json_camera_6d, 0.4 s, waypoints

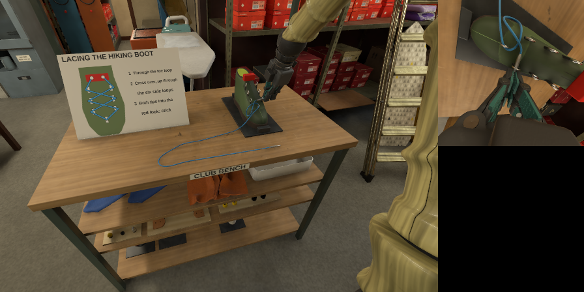R 203 -201 819, -9 52 85, -37 -81 45, 2. Camera 470, 0 -77 -63
{"arm": {"position": [0.203, -0.201, 0.819], "rotation": [-0.927, 0.272, -0.260, -0.366, -0.812, 0.454], "gripper": 0.002}}

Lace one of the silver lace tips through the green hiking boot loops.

{"arm": {"position": [0.220, -0.213, 0.819], "rotation": [-0.914, 0.346, -0.210, -0.405, -0.801, 0.441], "gripper": 0.000}}
